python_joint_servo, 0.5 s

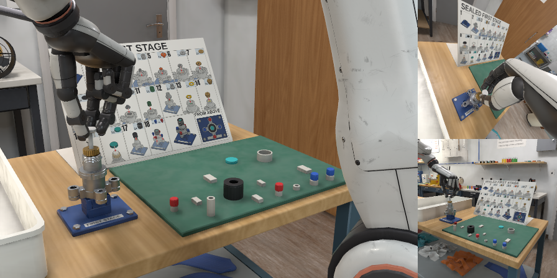R joints -18 9 98 -62 81 68, 622 50 177, 1 1 -100, 50 -87 0, 13, tips 21 49 177, 34 84 179, 9 82 178, -14 60 82, -31 59 74. Torso joints 448. Base. Camera -97 340 406, 75 -57 -32, -61 -79 0
arm.servo_j([-0.312, 0.157, 1.713, -1.086, 1.420, 1.193])
arm.gripper.move(0.013)
arm.move_thumb(0.021, 0.049, 0.177)
arm.move_index(0.034, 0.084, 0.179)
arm.move_middle(0.009, 0.082, 0.178)
arm.move_ring(-0.014, 0.060, 0.082)
arm.move_little(-0.031, 0.059, 0.074)
torso.move(0.448)
base.move(0.000, 0.000, 0.000)

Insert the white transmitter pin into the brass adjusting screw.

arm.servo_j([-0.312, 0.160, 1.737, -1.083, 1.393, 1.221])
arm.gripper.move(0.000)
arm.move_thumb(0.022, 0.056, 0.175)
arm.move_index(0.033, 0.080, 0.177)
arm.move_middle(0.009, 0.080, 0.177)
arm.move_ring(-0.015, 0.060, 0.082)
arm.move_little(-0.030, 0.058, 0.074)
